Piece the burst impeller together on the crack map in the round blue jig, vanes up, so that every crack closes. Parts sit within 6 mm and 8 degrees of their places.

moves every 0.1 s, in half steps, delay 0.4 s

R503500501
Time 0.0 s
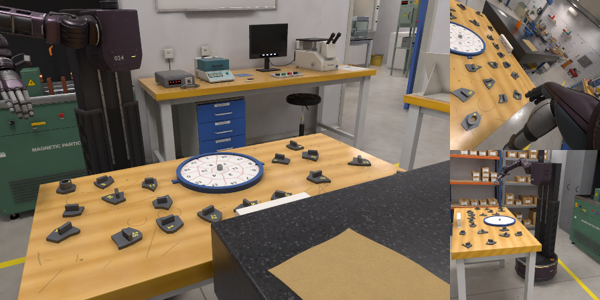C522 R352563484500600500570500428081t513490603i518589604m503590605r489590602l476588586e291496544

hold
Ri501500500r500491501l500498501
Rm501500500r500464495l502480506
Ri502500500m502500500r502446473l505455497
Rr502457456l506449473
Rl503468461
Rl502490471
Rl501499488
Rr500500496l501500495
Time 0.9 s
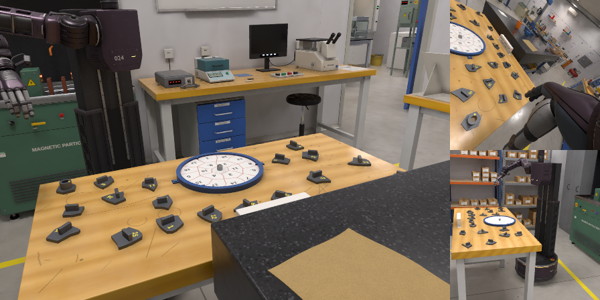C522 R352563484500600500570500428081t513490603i519589604m505590605r490542587l479554589e291496544

Rr500500498l500500498 B503500499
Rr500500498l500500498 B512501495
Rr500500499l500500499 B524502490
B536503486
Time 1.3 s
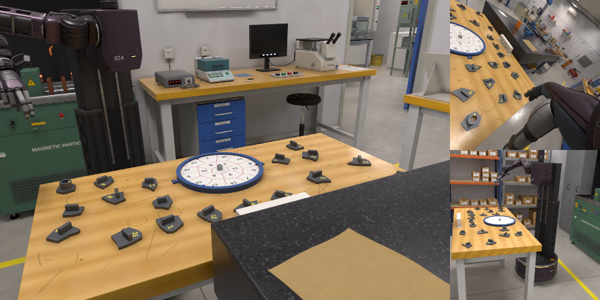C522 R352563484500600500570500428081t513489603i520589604m505590605r491533559l482532553e291496544

B547503482
Rr500501499 B555504479
B561504476
B566505474
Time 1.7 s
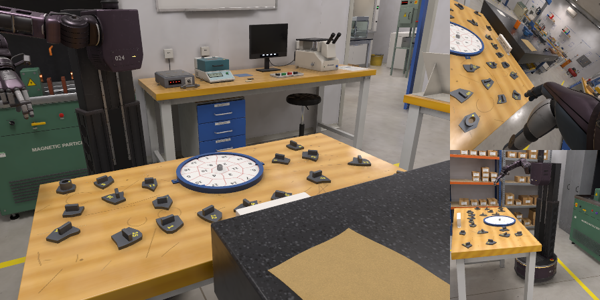C522 R354563481501600500568499427081t513489603i520589604m505590605r491533556l482532551e296496540

B567504474
B567504474
B563504476
B557504477
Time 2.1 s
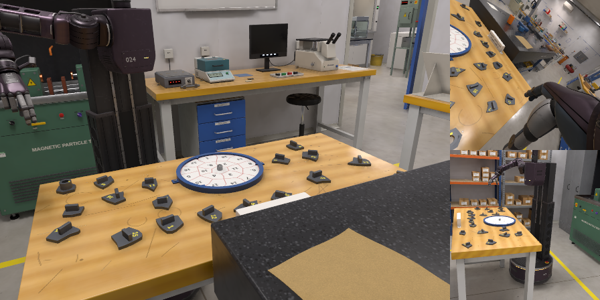C522 R364563466500600500564500423081t513489603i520589604m505590605r491534555l482533551e310496529

B551503480
B541503484
B531503488
B519502492
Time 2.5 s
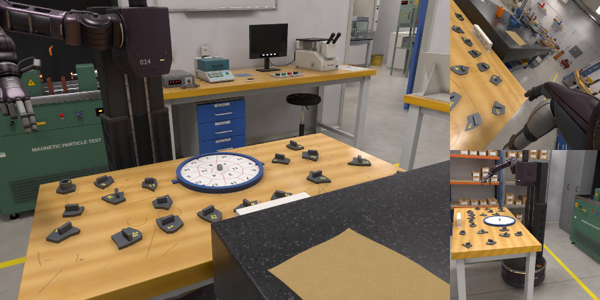C522 R374563448500600500558500418081t513489603i520589604m505590605r491534555l482533551e324496516

B508500497
hold
hold
hold
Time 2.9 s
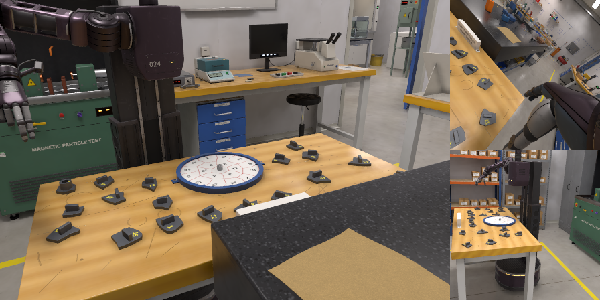C522 R379563437500600500554500416081t513489603i520589604m505590605r491534555l482533551e331496509

hold
hold
hold
hold
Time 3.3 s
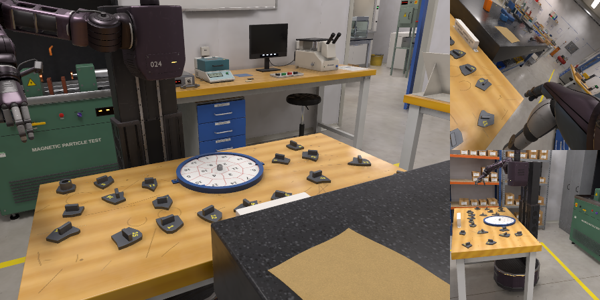C522 R378563438500600500554500416081t513489603i520589604m505590605r491534555l482533551e331496509

R503502501
R503512501e500512500
R504528500e500530500
R504542498e500546500
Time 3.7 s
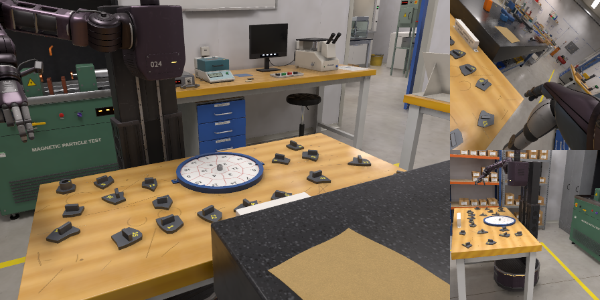C522 R378563437500600500554500416081t513489603i520589604m505590605r491534555l482533551e331496509

R502544499e500548500
R503540501e500542500
R503522501e500524500
hold
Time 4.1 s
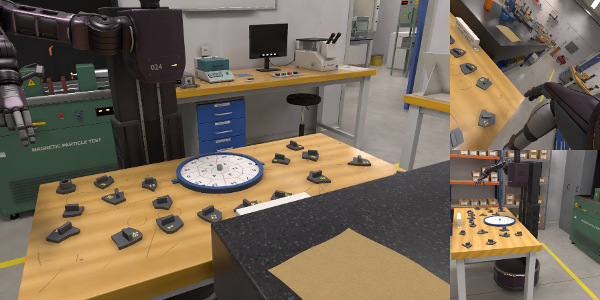C522 R378568437500600500554500416081t513489603i520589604m505590605r491534555l482533551e331501509

hold
hold
hold
R507518497500494500500t500502501i500498501m500498500
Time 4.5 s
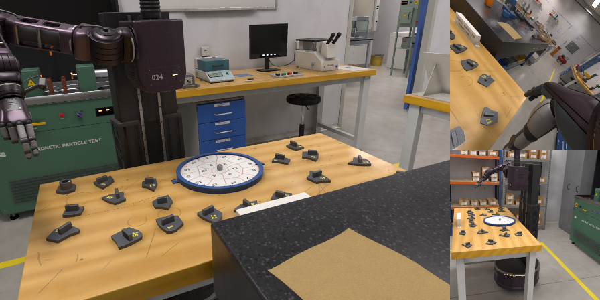C522 R378573437500600500554500416081t513489603i520589604m505590605r491534555l482533551e331506509

R513538494500488500500t500512501i500485501m500488500
R519562489500482500500t500511501i500486501
R522578485500476500500t500513500i500489500m500488500
R527594483500468500500t500511500i500491500m500488500
R529602482501464502500t500513500i500489500m500488500
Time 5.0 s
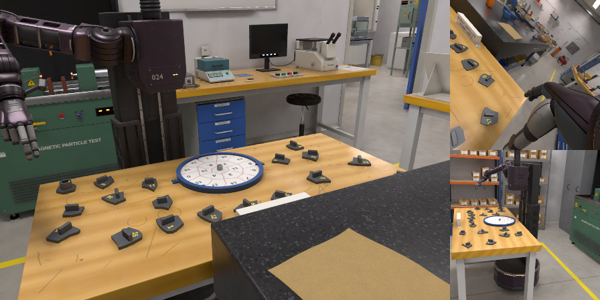C522 R379576437500600500557500418079t513493604i520584606m505586605r491534555l482533551e331507507

R531606481498464501500t500514500i500490500m500488500
R530606484498464501500t500512500i500490500m500489500
R528590485498466501500t500507499i500496499m500496499l500500499
R525572486498470501500t500501500i500496500m500496500
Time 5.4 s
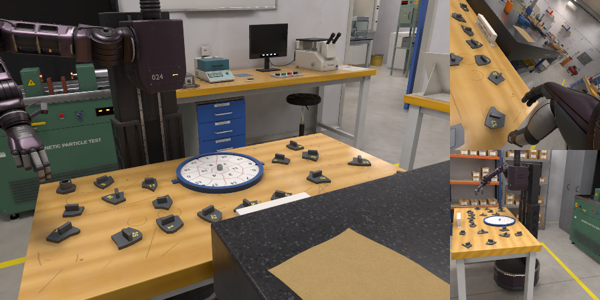C522 R384593434500600500572500430048t513509605i520568606m505570605r491534555l482533551e333513494

R517546490498476501500t500506499i500494499m500496499
R513528494500482500500t501517495i499489497m500490497r500500498l501501498
R508516498501490502500t500504499i500497499m500498499r500499500l501500500
R504514500t500495501i500504501m500502501r500500501l500500501
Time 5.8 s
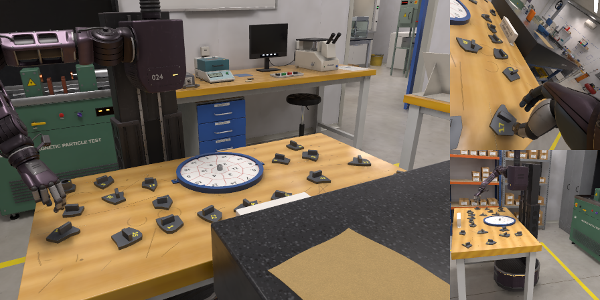C522 R389612430500600500586500448028t513520604i520560605m505561605r491534555l482533550e339524481

R503512501498498501500r500500501
R503510501
hold
hold
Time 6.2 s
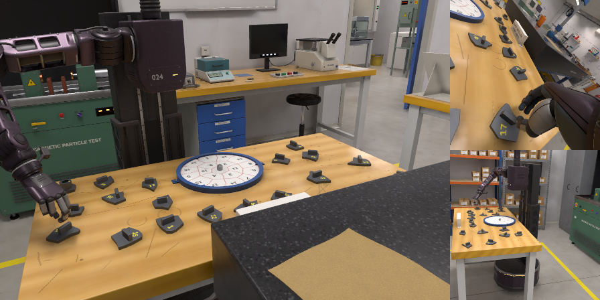C522 R390617430500600501590500456016t513526603i520555604m505556604r492533555l482533549e341526476

hold
hold
hold
hold
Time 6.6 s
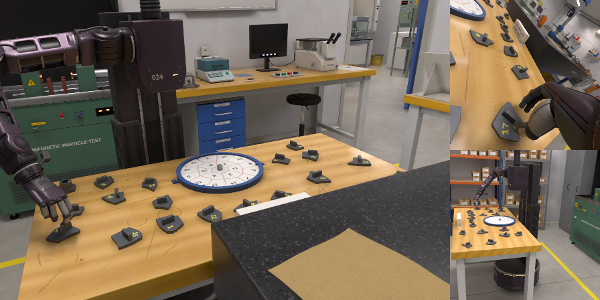C522 R390618429500600500590500456025t513520604i520558605m505558605r492534555l482533550e342527476

R503498503
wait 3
R505508502t500502500i500499500m500499500
R507520501502500499500t500507499i500496499m500497499r500500498l501500498
R507528501t500504500i500495500m500496500r501500500l501500500
R504526500t500503500i500496500m500496500r500500501
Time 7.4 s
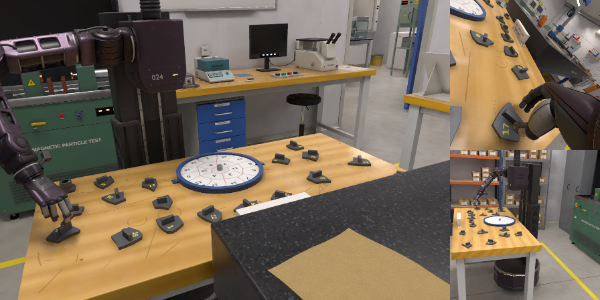C522 R390618430500600500590500456025t513520604i520558605m505558605r492534555l482533550e342527476

R503518501t500502501i500496501m500496501r500500501l500500501
R503510501i500495500m500496500
R501504502t500503500i500495500m500495500
Rt500505500i500494500m500495500
